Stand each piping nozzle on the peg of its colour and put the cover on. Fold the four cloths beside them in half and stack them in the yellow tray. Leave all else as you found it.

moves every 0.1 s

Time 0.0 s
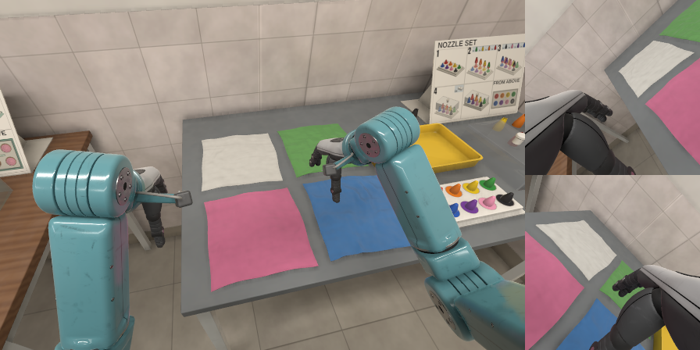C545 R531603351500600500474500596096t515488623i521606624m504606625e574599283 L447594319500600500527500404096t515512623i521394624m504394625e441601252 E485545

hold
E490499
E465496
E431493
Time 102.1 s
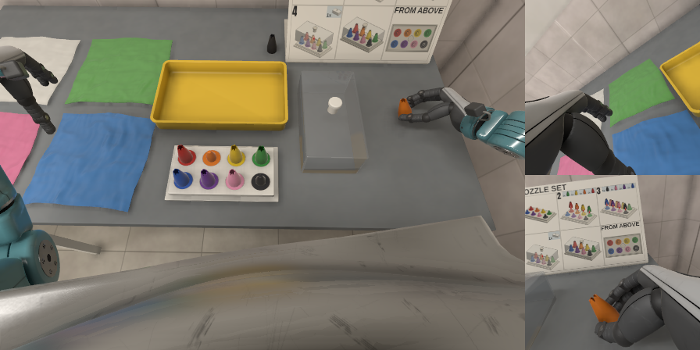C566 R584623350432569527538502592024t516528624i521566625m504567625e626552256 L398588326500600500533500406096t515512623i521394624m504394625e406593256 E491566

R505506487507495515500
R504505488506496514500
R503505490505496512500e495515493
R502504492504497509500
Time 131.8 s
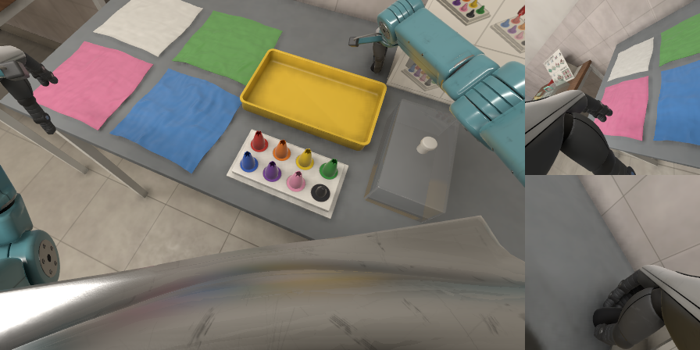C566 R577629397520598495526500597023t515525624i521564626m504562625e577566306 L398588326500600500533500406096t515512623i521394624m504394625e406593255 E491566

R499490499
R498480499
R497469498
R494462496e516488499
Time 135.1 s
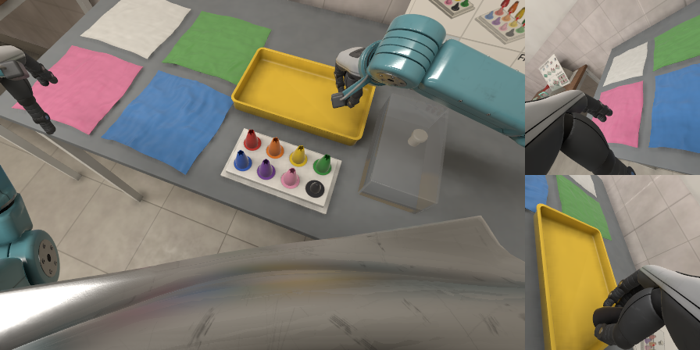C566 R540603345520598505476500597023t515525624i521564625m504562624e602567290 L398588326500600500533500406096t515512623i521394624m504394625e405593255 E491566

R487500508500497500500 B497501483
R486501509500496500500 B497502482
R484500509500496500500 B497502481
R482499509500496500500 B497502480
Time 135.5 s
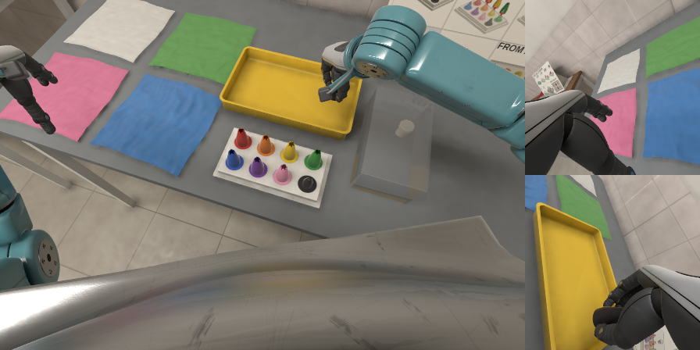C566 R533603349520598506471500596023t515525624i521564625m504562624e597569294 L398588326500600500533500406096t515512623i521394624m504394625e405593255 E491566

R482500509500496500500 B496502479
R482500509500496500500 B496502478
R480500509501495500500 B496502478
R480500510501495501500 B496502478
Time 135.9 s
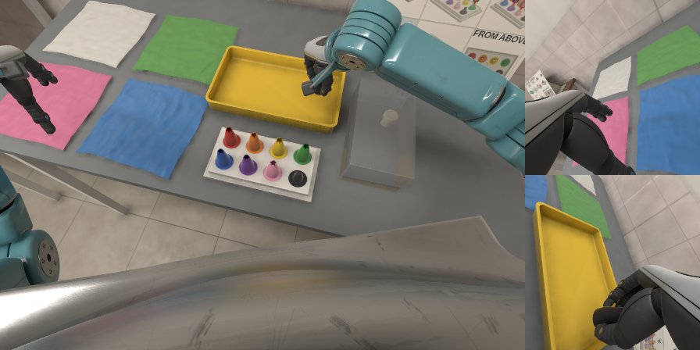C566 R525603353520598508465500594023t515525624i521564625m504562624e590570298 L398588326500600500533500406096t515512623i521394624m504394625e405593255 E491566

R480500509500495501500 B496502477
R480500508500495500500 B496502476
R479500508500495500500 B496502477
R479500508500496500500 B496502478
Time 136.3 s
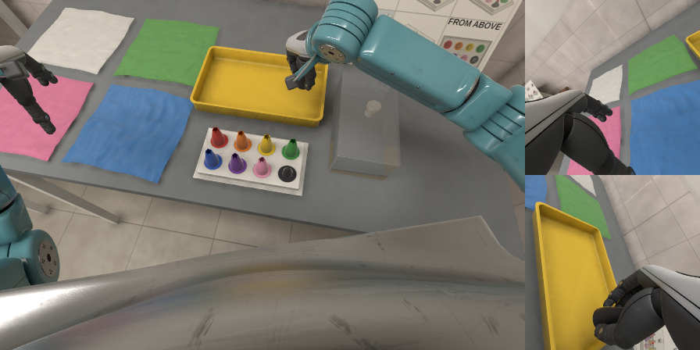C566 R516603357519598509458500591023t515525624i521564625m504562624e583571301 L398588326500600500533500406096t515512623i521394624m504394625e405593255 E491566

R480500507500496500500e485497509 B496502478
R481500507501496500500 B496502478
R481500506500495500500 B496502479
R482499505500496500500 B497501481
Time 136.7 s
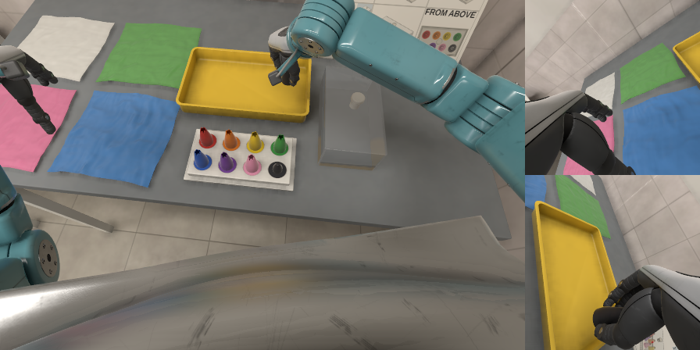C566 R508603359519598510452500588023t515525624i521564625m504562624e577570305 L398588326500600500533500406096t515512623i521394624m504394625e405593255 E491566

R483500505500496501500 B497501482
R485500505500496501500 B497502484
R486500504500497500500t501509498i499493498m501498500 B497502485
R487500503501498500500 B497501486
